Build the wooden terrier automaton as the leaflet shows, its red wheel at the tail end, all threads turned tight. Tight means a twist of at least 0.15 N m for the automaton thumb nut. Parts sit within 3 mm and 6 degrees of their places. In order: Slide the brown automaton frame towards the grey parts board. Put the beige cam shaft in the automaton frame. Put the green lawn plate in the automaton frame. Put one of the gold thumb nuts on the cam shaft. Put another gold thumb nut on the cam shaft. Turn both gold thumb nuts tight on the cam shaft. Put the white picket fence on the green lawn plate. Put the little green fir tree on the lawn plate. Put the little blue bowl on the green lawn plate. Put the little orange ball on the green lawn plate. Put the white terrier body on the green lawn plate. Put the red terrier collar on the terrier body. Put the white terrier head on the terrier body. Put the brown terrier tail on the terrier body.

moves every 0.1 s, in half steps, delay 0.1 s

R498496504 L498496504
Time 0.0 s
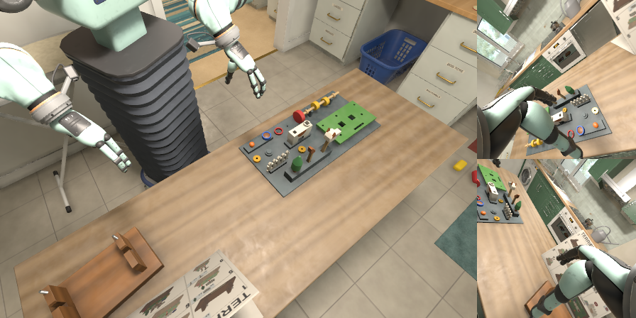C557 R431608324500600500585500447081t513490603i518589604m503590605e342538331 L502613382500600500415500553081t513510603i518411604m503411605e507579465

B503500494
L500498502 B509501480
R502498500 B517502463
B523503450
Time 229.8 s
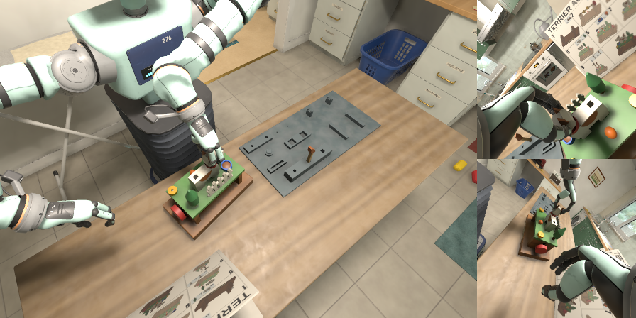C557 R423629295500600500598500520030t512518604i520560605m505560605e343581332 L481629337502600500429501570025t513481605i520444606m506444606e508563410

L500494504t500502500i500497500m500497500
L500476504t500505500i500494500m500494500
L502454504t500503500
L515436507t500501500
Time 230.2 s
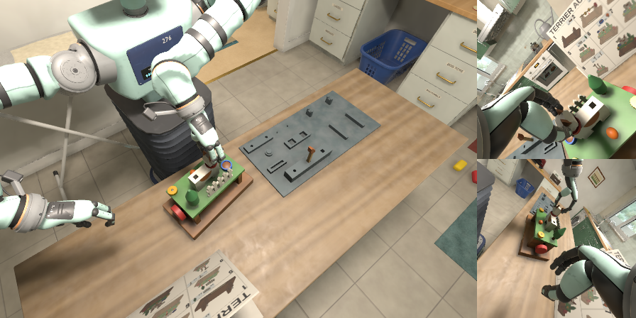C557 R423629295500600500598500520030t512518604i520560605m505560605e343581332 L481624337502600500429501570034t513484605i520439606m506438606e508561411

L535432513500502500500
L564460522500504500500
L589496527502506500500
L597514529502506500500
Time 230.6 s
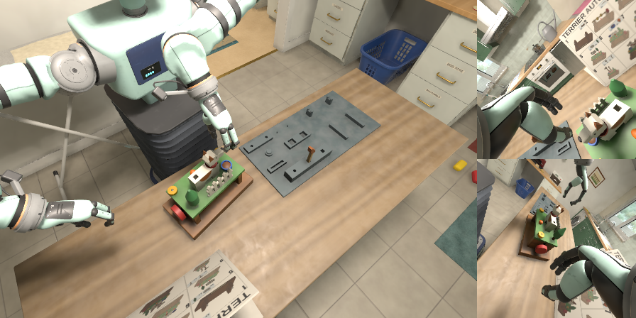C557 R423629295500600500598500520030t512518604i520560605m505560605e343581332 L494616340502600501431501572034t513484605i520437606m506437606e518559420

L597520529500506498500
L595522531500506498500
L595522531502504500500
L595520529502504500500
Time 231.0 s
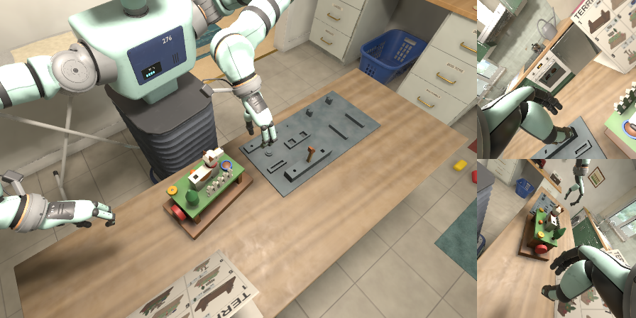C557 R423629295500600500598500520030t512518604i520560605m505560605e343581332 L516621347502600501434501575034t513484605i520437606m506437606e532565431

L597520529500506500500
L597522531500506500500
L597524531502506500500
L593528529500506498500
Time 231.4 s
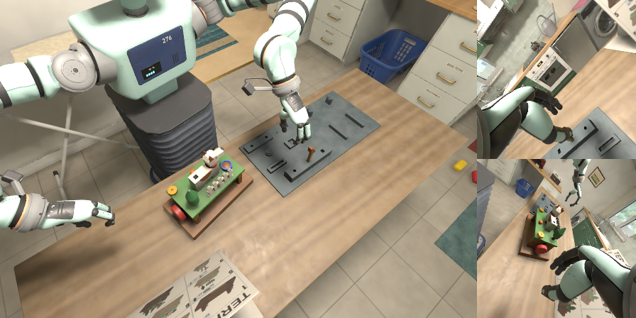C557 R423629295500600500598500520030t512518604i520560605m505560605e343581332 L538627353502600502438500578034t513484605i520437606m506437606e542574443

L585534526500506498500
L560538520
L533538513500502500500
L515522507
